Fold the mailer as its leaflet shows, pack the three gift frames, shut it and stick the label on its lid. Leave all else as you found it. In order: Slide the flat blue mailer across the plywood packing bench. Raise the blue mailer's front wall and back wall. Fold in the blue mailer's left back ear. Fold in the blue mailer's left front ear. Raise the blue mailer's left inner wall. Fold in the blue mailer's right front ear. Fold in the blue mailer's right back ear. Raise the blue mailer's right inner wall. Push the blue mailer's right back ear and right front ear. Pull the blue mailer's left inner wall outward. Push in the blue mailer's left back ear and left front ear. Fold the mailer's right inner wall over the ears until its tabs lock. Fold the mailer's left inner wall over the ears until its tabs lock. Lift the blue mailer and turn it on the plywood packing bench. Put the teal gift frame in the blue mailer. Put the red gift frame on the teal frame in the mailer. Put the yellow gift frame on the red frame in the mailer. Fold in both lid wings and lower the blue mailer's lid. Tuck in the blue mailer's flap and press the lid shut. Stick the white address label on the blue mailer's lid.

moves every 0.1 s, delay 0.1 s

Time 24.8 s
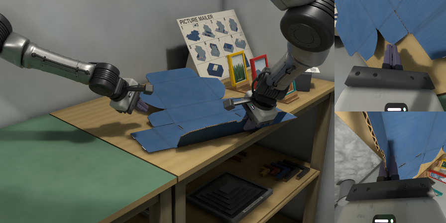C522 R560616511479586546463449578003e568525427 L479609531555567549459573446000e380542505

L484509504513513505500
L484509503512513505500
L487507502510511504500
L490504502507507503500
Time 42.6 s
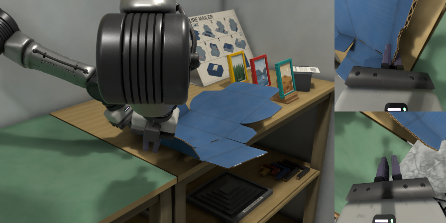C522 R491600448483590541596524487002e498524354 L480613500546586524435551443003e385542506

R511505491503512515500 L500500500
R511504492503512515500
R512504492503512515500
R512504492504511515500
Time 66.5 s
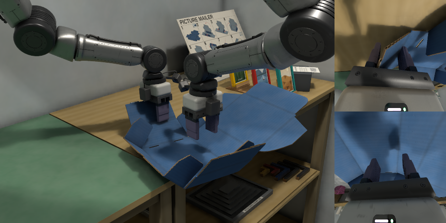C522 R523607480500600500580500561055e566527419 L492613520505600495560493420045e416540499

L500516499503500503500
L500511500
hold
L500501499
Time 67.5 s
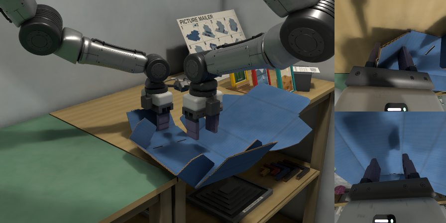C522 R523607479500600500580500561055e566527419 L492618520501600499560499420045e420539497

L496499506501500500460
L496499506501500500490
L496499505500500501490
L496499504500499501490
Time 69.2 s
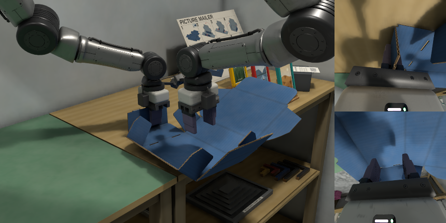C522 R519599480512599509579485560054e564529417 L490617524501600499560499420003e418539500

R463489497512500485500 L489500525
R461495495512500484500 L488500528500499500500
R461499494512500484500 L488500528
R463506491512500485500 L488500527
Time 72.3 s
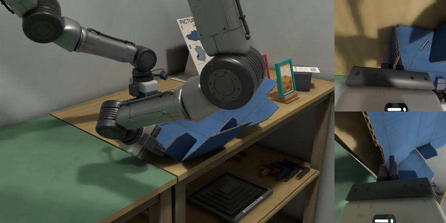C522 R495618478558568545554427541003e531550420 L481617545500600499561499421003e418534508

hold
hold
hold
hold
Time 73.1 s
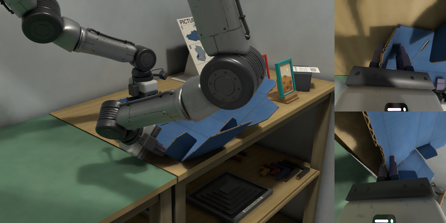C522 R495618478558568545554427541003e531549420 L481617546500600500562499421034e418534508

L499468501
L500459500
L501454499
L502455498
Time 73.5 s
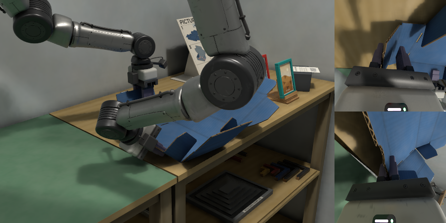C522 R495618478558568545554427541003e531550420 L481604546501600500562500421034e410534512

L503463498
L503473498
L501486498
hold
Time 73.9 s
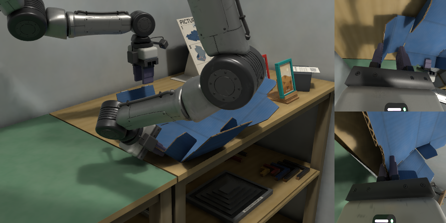C522 R495618478558568545554427541003e531550420 L482589545501600500562499421034e406533515

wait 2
L500500500
hold
L501499500
hold
L501500501
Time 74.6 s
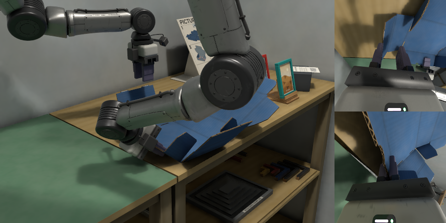C522 R495618478558568545554427541003e531550420 L482587544500600500562499421034e406533515

hold
L500500500
L500500499500501500500
L502500499500504500500
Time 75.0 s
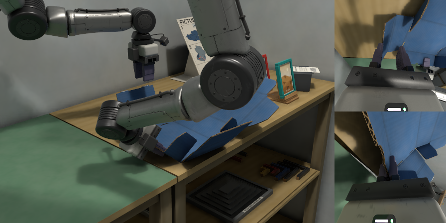C522 R495618478558568545554427541003e531550420 L482587545500600500562499421034e406533515

L505499498500508500500
L508498498500513500500
L510498497500517500500
L511497497500519500500
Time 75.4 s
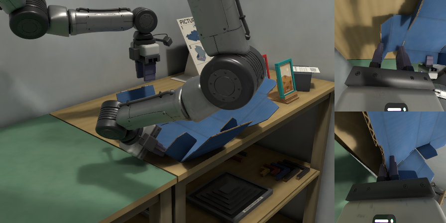C522 R495618478558568545554427541003e531550420 L484587544500600500550500413034e408531516

L511497496500519500500
R500500500497500504500 L510498497500518500500
R501500501495500507500e511496503 L510498496500518500500
R502499501492500511500 L511497496500519500500
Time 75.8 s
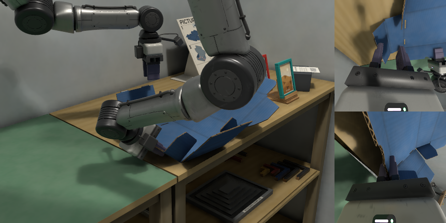C522 R495617478557569544555428542003e531549419 L488586543500600500528500404034e411529517

R503499502490500514500 L511497497500519499500
R503499502488500516500 L511498497500519499500
R503499502488500516500 L511498496500519500500
R503500502488500515500 L511497496500519500500e510491505
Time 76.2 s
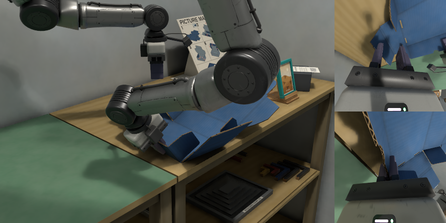C522 R496617478543584533567446551003e538547420 L493585541501600500500500400034e415527518

R503500502489500515500 L510498497500518500540
R503500502488500516500 L509500498500518500540
R503500502489500515500 L508502497500518500540
R502500501493500510500 L506505499500519500540
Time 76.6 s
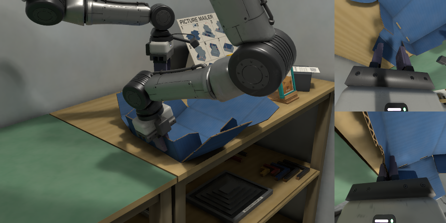C522 R498616480521597515577474559003e546542422 L498584539500600499470500405043e420523519

L504509500500519500540
L504510500500518500536
R499501500 L504511500500518500500
L504511501500519500500
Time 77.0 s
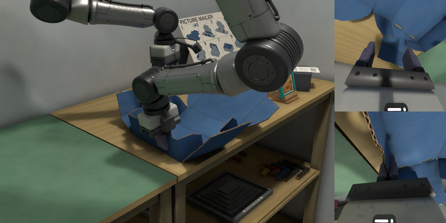C522 R498616480516598512578480560003e547542423 L500587539500600499448500415074e423522519

L504511501500519499500
L503513501500517500500
L501517500500514500500
L501523499500509500500
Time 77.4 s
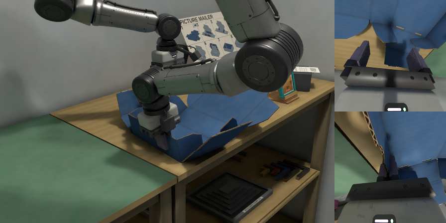C522 R498616480516598512578480560003e547542423 L501593540500600499427500432092e427521517

L499528498500505500500
L497523497
L495514496
L493505495
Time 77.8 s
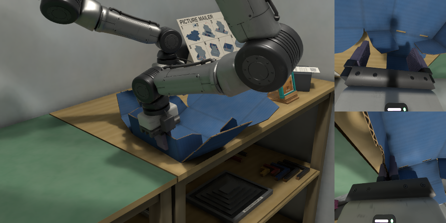C522 R498616480516598512578480560003e547542423 L501603539500600499421499439092e432522512

L490499492
L486497489
L485497486500500500500
L486499484
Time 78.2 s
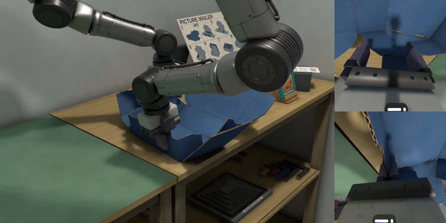C522 R498616480516598512578480560003e547542423 L497603536501600500421500439093e425525514

L486501484
L487503484e484505503
L487505485
L489506486
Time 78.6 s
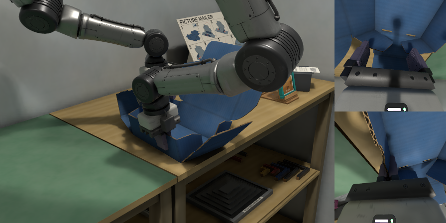C522 R498616480516598512578480560003e547542423 L492602530501600500421501439093e415529516

L491506487
L494505492
hold
hold
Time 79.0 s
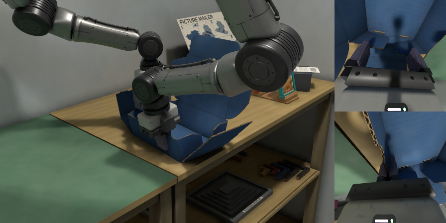C522 R498616480516598512578481560003e547542422 L489603526501600500421501439092e411530516

hold
R500501501500501500519
hold
hold
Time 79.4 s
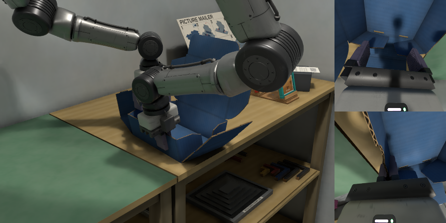C522 R498616480516598512578480560003e547542422 L489603526501600500421501439092e411530516

hold
hold
R499500499
R499498499
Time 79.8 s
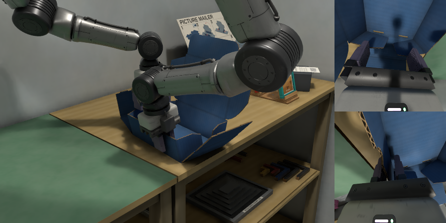C522 R498616480516598512578480559022e547542423 L489603526501600500421500439093e412530516

R498488497
R496476496
R495466495
R495464493500501501500
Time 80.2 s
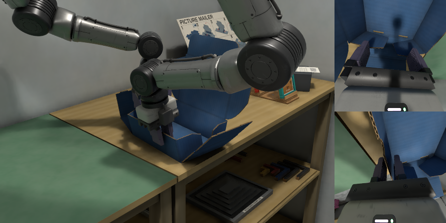C522 R496607479516598512578481559022e549541422 L489603526501600500421500439093e412530516

R498475484500506504500e511492488
R503489475501513507500e512490478
R506496470501516508500
R506497469501517508500
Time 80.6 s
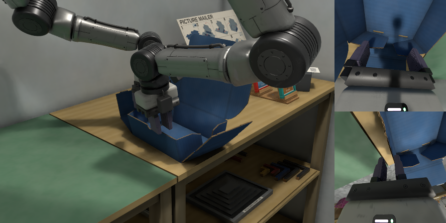C522 R497600470509599511587487547022e554537413 L489603526501600500421500439092e412530516

R505497470501517508500
R505497470501516509500
R506497471501516509500
R506497471501516509500
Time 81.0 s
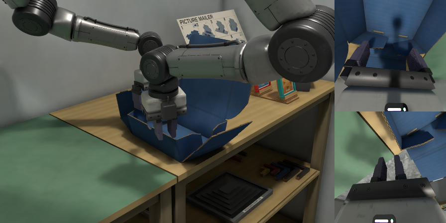C522 R499598459500599512596496527022e557532403 L489603526501600500421500439093e412530516

R507497472501516508500
R509498473500516508522
R513500475501517508500
R516503478501517509500
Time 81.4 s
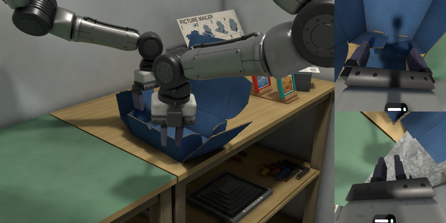C522 R503597447491598515600510500024e563520389 L489603526501600500421500439093e412530516

R519505480501516509500
R522506482501516508500
R523506482501516508500
R523506482501517509500
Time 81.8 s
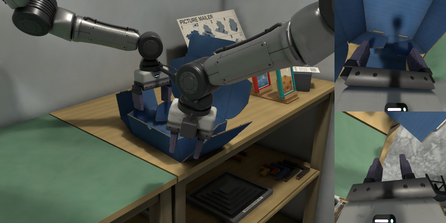C522 R511599440483597519596521479044e568511385 L489603526501600500421500439093e412530516

R522505485501516509500
R522506488501516508500
R522507496501516508500
R523507503501517508500
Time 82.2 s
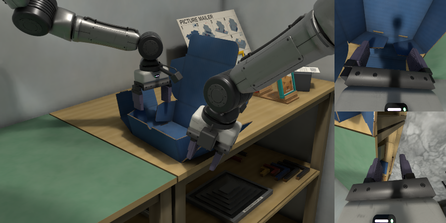C522 R521602434476593526583534455044e572501380 L489603526501600500421500439092e412530516

R524507512501517508500
R524508515501516508500
R525508517501516508500
R524507518501515508500
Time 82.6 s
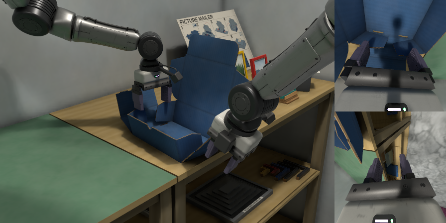C522 R530605439472590533567543440044e573500382 L489603526501600500421500439092e412530516

R524508522501512506500
R524508526501508504500
R521506526
R516504520500501501500
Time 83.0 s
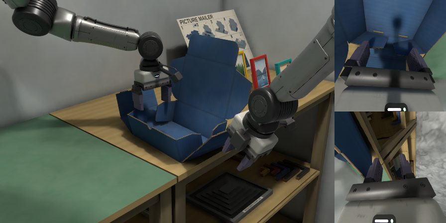C522 R542608450471587539553549431044e578500392 L489603526501600500421500439092e412530516

R508503510
R502501503
hold
R499500499
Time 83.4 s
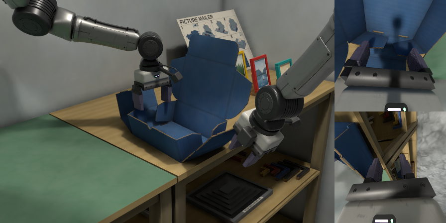C522 R544609453470587539553549431044e579500395 L489603526501600500421500439092e412530516

R498498501499500499500
R492488509497500497500e500498499
R484477518495500496500e501498500
R481473525496500497500
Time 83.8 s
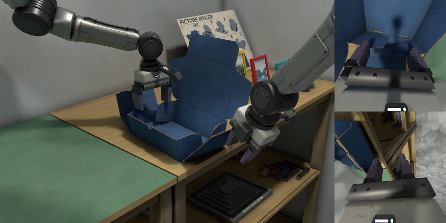C522 R542605455473589536554545429044e579500395 L489603526501600500421500439093e412530516

R479477525
R480483525
R480488524500500500500 L499504499500500500488
R480492524 L500505497
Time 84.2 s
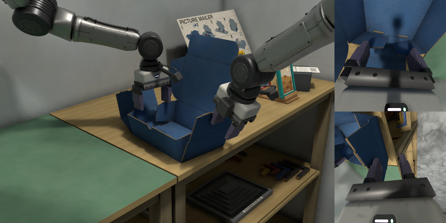C522 R534597466474591534555542428044e579502397 L489603526501600500421500439092e412530516

R481495523 L501506495500500500476
R487497516503500503500 L502508494
R493499507506500505500 L502508495500500500474
R495507505507500505500 L501508496
